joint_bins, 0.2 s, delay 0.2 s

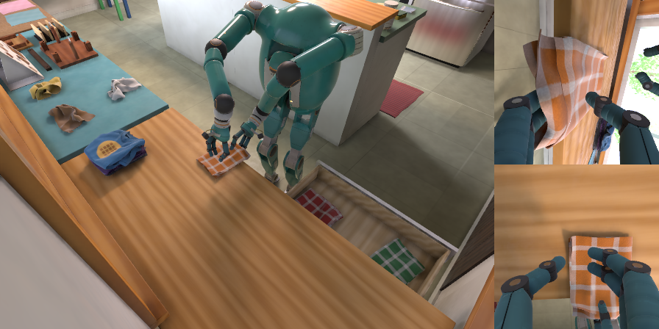R joints 92 17 -82 49 -101 73 -25, 612 -9 889, 25 -4 -97, -20 -98 -1, 29, tips 0 -24 146, 12 23 147, -12 22 147. L joints 100 3 -133 98 -159 79 152, 474 -31 800, 88 -10 -47, 46 -6 88, 25, tips 0 21 145, 12 -21 146, -12 -21 146. Torso joints 488. Base. Camera 1222 575 1761, -54 -39 -74, -58 82 0

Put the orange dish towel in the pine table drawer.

128 128 128 128 128 128 128 60 128 128 128 128 128 128 128 128 128 127 128 128 128 128 128 128 23 128 126 128 128 129 128 128 129 128 128 128 128 128
